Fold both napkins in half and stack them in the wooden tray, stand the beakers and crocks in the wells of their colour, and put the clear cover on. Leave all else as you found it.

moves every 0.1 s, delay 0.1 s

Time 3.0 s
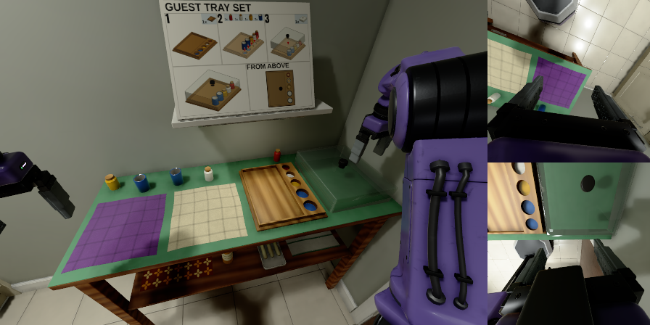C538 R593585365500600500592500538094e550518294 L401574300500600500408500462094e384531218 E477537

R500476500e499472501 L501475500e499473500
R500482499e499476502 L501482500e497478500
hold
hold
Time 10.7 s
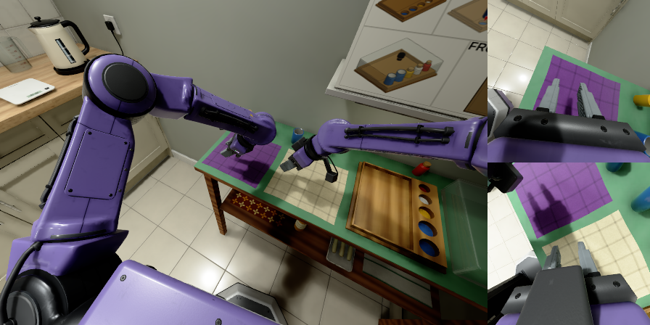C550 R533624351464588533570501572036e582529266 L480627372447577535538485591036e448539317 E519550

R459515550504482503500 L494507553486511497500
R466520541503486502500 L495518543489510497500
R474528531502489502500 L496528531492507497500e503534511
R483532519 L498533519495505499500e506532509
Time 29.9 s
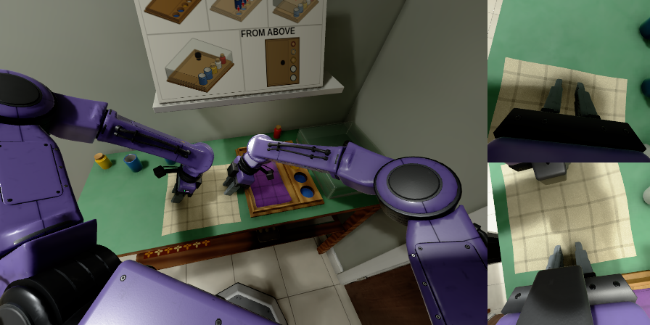C550 R482643337448585491483500599026e563562286 L438643329448585491483500599019e408541311 E519550

R500504502500500500490 L499504501500500500491
R500504502500500500491 L499504501500500500491
R500504501499500500492 L499504501500500500495
hold
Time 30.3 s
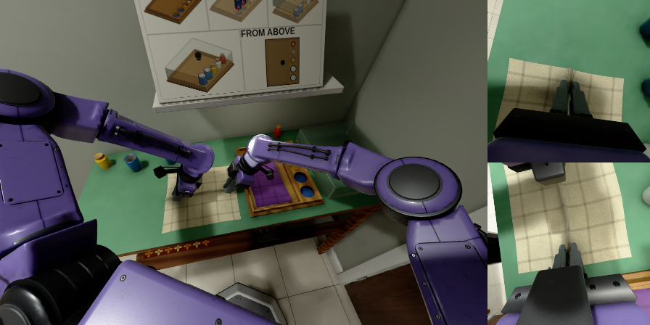C550 R482643337447585491483499599005e563562286 L438643329447585491483499599004e408541311 E519550

hold
R500504501500500499500
R500503501 L499503501
hold
R500502501 L499502501
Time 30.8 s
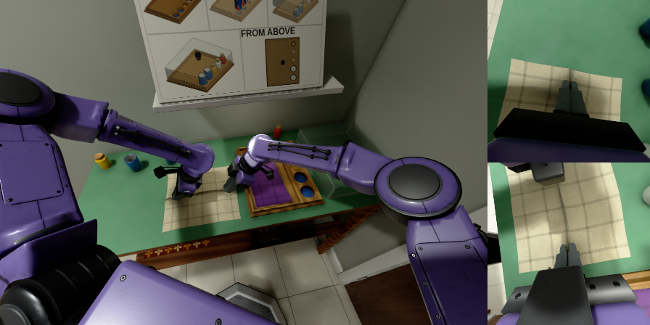C550 R482643337447585491483500599005e563562286 L438643329447585492483499599004e408541311 E519550

R500502501500500500495
hold
L499502501
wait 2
L499502501500500500495
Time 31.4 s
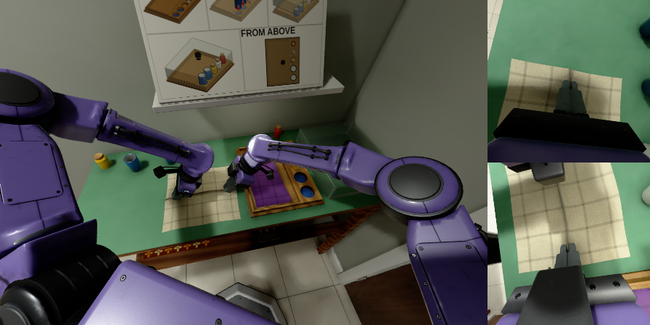C550 R482643336447585491483500599004e563562285 L438643329448585491483500599003e408541310 E519550

hold
hold
R501488500 L500488500499500500500
R502472498499500499500 L501472499e492487487
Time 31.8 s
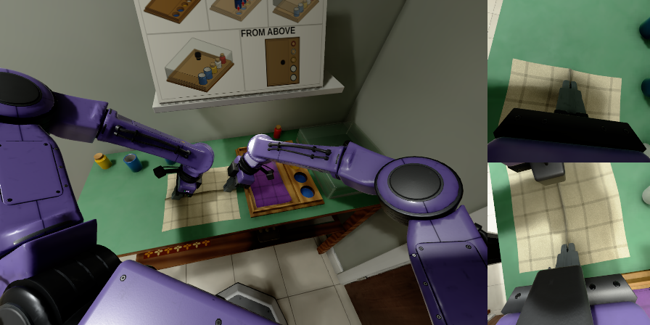C550 R482643336447585491483500599002e563562285 L438643329448585491483499599002e408541310 E519550

R505453494497502499500 L504453497497502499500e490478479
R510440486494504499500 L509440492495504499500e493473476
R518437476491507499500 L516437487491507499500e501471478
R525441468487510499500 L523441484487510499500e510472483
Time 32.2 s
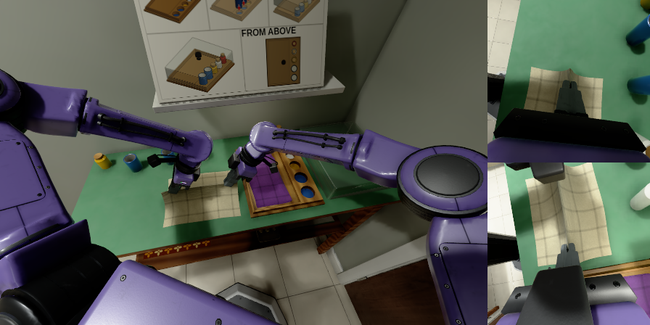C550 R484629334448585490486503599002e566554283 L440629327449585490485503599002e406535305 E519550

R528453461484513499500 L527452483484514500500e517477491
R529464457482516500500 L528464483482517500500
R525476455482518500500 L526476485482519501500
R521485456483520501500 L523485488483520501500
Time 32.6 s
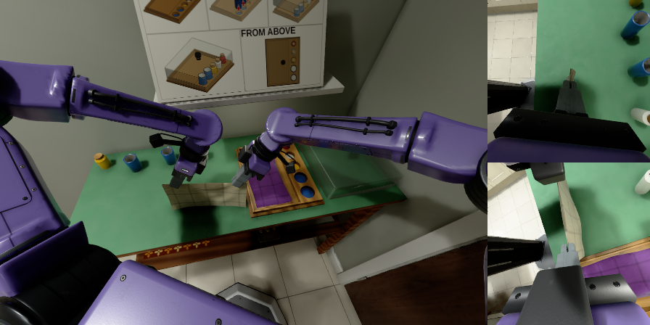C550 R492614322447583485501519598002e576540276 L447614322447583484501519598002e409528300 E519550

R517493458484521502500 L521492491484521502500
R514498459485522503500 L519497493486522502500
R511501461485522503500 L519501495487522503500
R508503464486522504500 L518503498487523504500
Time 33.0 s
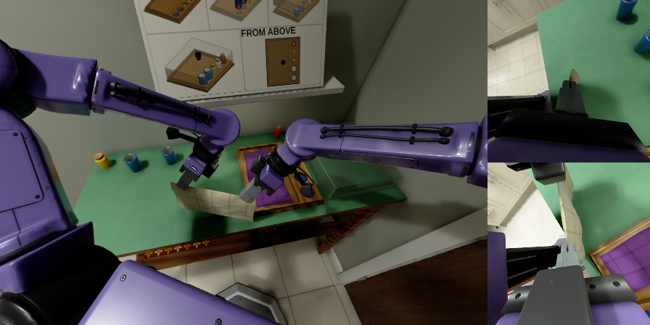C550 R498611309441579484523535591002e585533267 L454611319441579483522536591002e417526303 E519550

R506504469487522505500 L518504502488523505500e527508516
R505504474488523505500 L519504508489523505500
R504504482489523506500 L520504514490523505500
R502503489490523506500 L521503521490523505500
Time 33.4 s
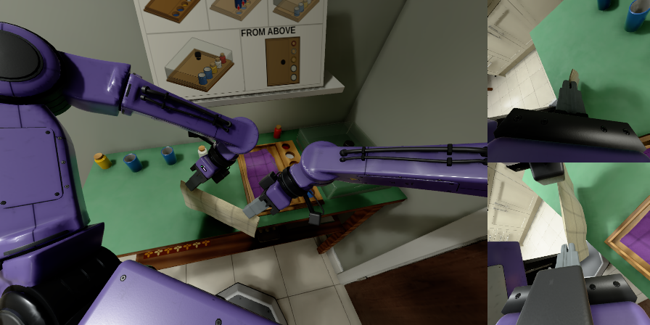C550 R499612300434574488539547579002e592530260 L459612320434574488539548579002e426527308 E519550

R501502498491523506500 L522502528491524506500
R500501507492524506500 L523501535492524507500
R499500517493524507500 L525500544493525507500e529518515
R498500525494524507500 L526499551494525507500
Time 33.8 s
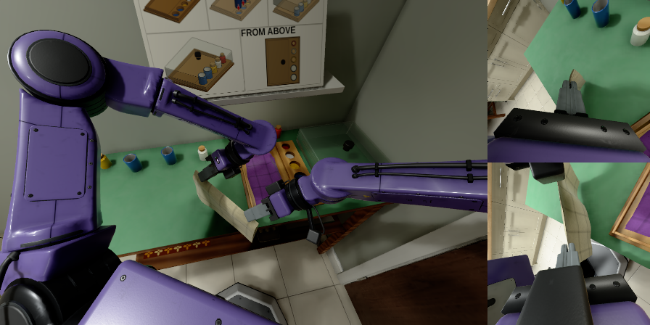C550 R500613298428569498554558561002e597530256 L466612328428569498554558561002e436531312 E519550

R498499532494524507500 L527499556495524506500
R499499538495524506500 L528499559496524506500
R502499540496523506500 L530500559497523505500e522530514
R505501541498522505500 L534501558498523505500e524530512
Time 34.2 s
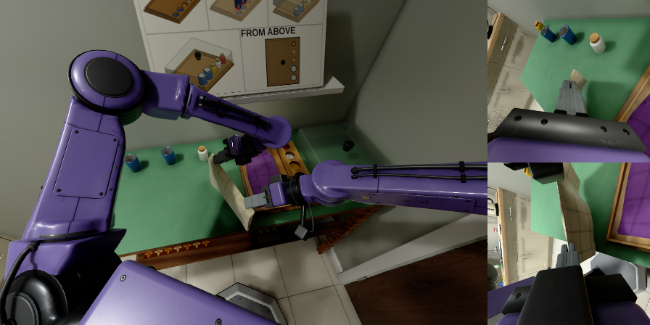C550 R499613307424564513563566541002e597532257 L475612344424564513563566541002e445538317 E519550

R512503539499521504500 L540503554499521503500e528530509
R519506537500519502500 L546506549501520502500e531532507
R529510531500517499500 L552510541502517499500e532537506
R536514526501514496500 L555514533502514496500e533538503
